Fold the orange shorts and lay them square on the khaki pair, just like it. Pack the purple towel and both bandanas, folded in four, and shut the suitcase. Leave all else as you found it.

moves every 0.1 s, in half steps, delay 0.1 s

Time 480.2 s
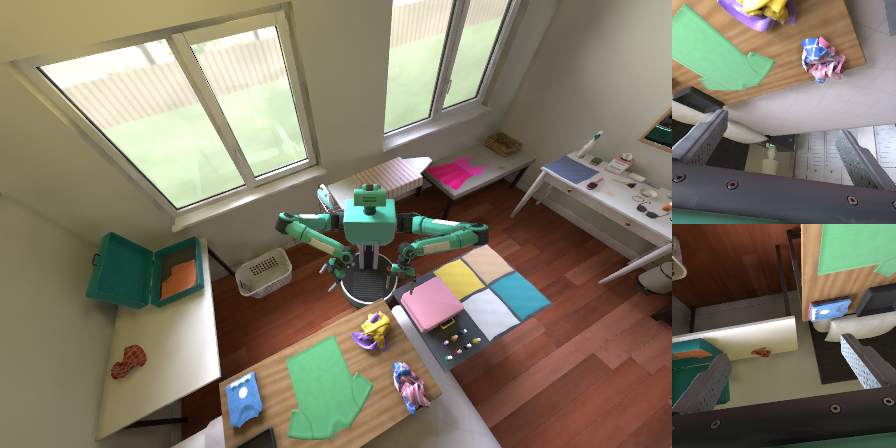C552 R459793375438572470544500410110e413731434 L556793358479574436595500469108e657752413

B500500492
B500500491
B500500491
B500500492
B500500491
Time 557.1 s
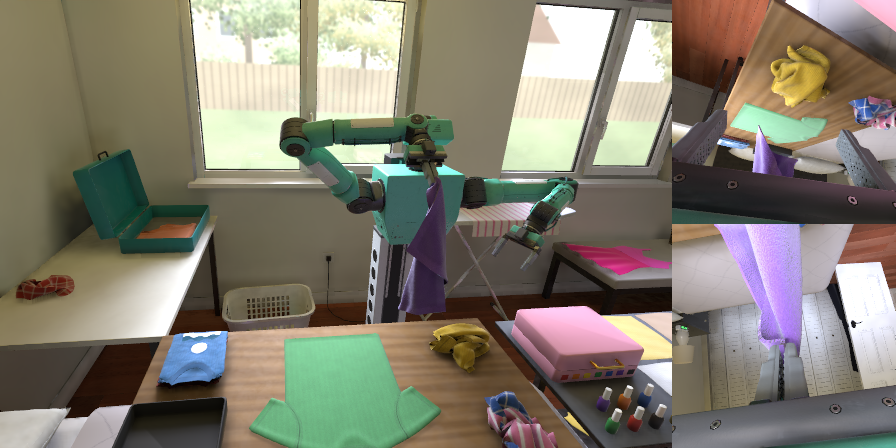C521 R570565496515558420598500518002e469544545 L659646544443576469547500412110e747601634

hold
hold
hold
hold
hold
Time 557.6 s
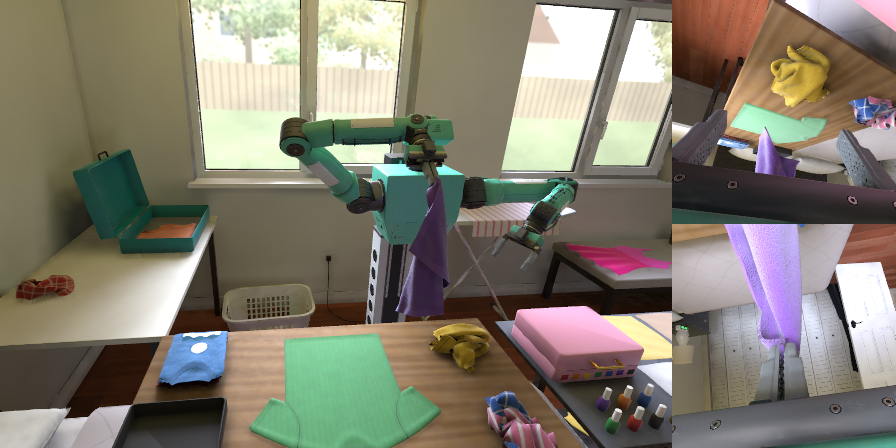C521 R570565496515558420598500518002e469544545 L659646544443576469547500412110e747601634

hold
hold
hold
hold
hold
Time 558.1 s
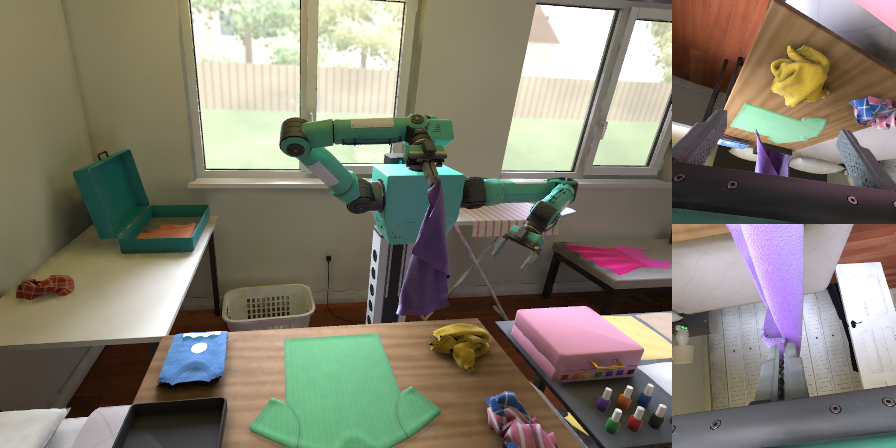C521 R570565496515558420598500518002e469544545 L659646544443576469547500412110e747601634

hold
hold
hold
hold
L487512464505486495496
